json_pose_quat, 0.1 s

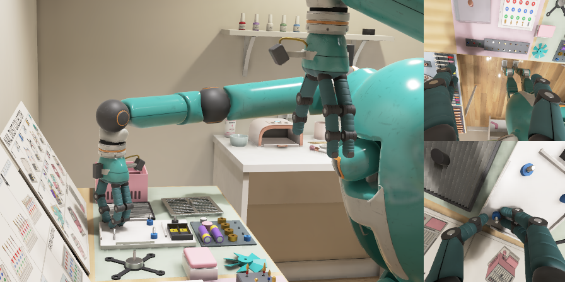R 637 -191 29, 0 -1 -100, -50 87 -1, 21, tips 0 -19 145, 12 19 146, -12 18 146. L 383 302 319, 0 0 -100, 0 -100 0, 126, tips 0 75 145, 12 -74 147, -12 -74 147. Base. Camera 746 1070 481, -25 -95 -21, -97 25 4
{"right": {"position": [0.637, -0.191, 0.029], "rotation": [0.001, -0.257, 0.966, -0.006], "gripper": 0.021, "thumb": [0.000, -0.019, 0.145], "index": [0.012, 0.019, 0.146], "middle": [-0.012, 0.018, 0.146]}, "left": {"position": [0.383, 0.302, 0.319], "rotation": [0.002, 1.000, 0.000, 0.000], "gripper": 0.126, "thumb": [0.000, 0.075, 0.145], "index": [0.012, -0.074, 0.147], "middle": [-0.012, -0.074, 0.147]}, "base": [0.000, 0.000, 0.000]}

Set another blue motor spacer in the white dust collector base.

{"right": {"position": [0.637, -0.191, 0.032], "index": [0.012, 0.020, 0.146], "middle": [-0.012, 0.019, 0.146]}}
